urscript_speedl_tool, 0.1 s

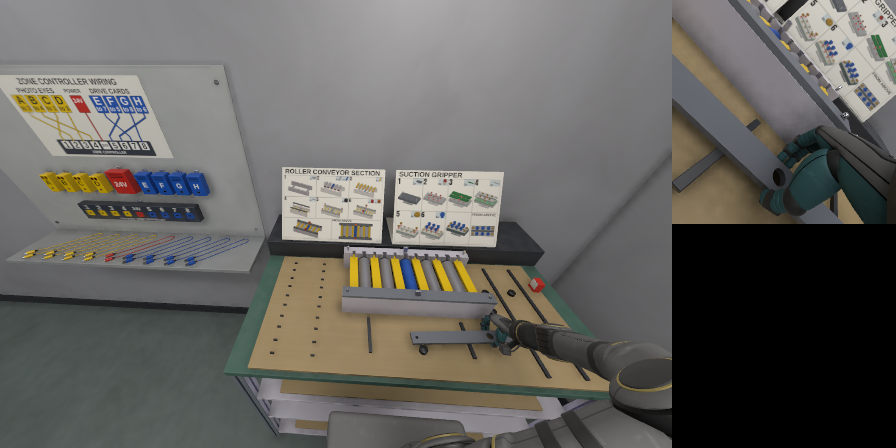R 468 683 341, 0 100 0, 3 0 100, 38, tips 13 16 104, 18 66 106, 3 67 105. Base. Camera 715, 0 60 80, 100 0 0

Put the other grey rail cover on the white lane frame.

speedl(in_tool([-0.001, 0.013, 0.001, 0.00, 0.00, 0.00]), a=5)
rq_move(135)
set_thumb([-0.001, -0.089, 0.008])
set_index([0.000, 0.046, 0.011])
set_middle([0.000, 0.007, 0.010])
set_base([0.000, 0.000, 0.00])
